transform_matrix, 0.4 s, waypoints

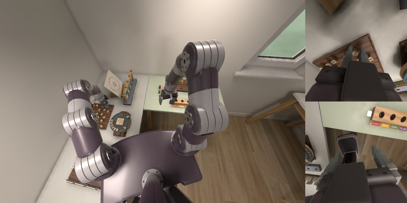R 358 -208 1008, 0 0 -100, 0 -100 0, 94. L 537 289 834, 0 0 -100, -85 -52 0, 24. Base. Camera 10 -15 1644, 50 -12 -86, -23 -97 0
right matrix: 1.000 0.000 -0.002 0.358 0.000 -1.000 0.000 -0.208 -0.002 0.000 -1.000 1.008; gripper: 0.094
left matrix: 0.521 -0.854 0.000 0.537 -0.854 -0.521 0.004 0.289 -0.004 -0.002 -1.000 0.834; gripper: 0.024
base: 0.000 0.000 0.000

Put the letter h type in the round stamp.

right matrix: 1.000 0.000 -0.001 0.358 0.000 -1.000 0.000 -0.208 -0.001 0.000 -1.000 1.009
left matrix: 0.523 -0.852 0.001 0.537 -0.852 -0.523 0.004 0.289 -0.003 -0.003 -1.000 0.828
base: 0.000 0.000 -0.001
